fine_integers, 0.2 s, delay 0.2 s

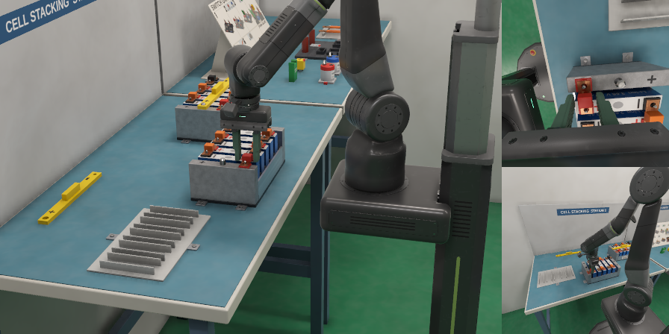R 342 129 117, 0 0 -100, 100 1 0, 34. Base. Camera -181 1769 845, 27 -87 -40, -96 -29 -3
34241,12909,11742,-22141,-22274,63,3373,0,0,0

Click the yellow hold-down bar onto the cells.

34179,12886,12874,-22142,-22279,58,3373,4,-6,0
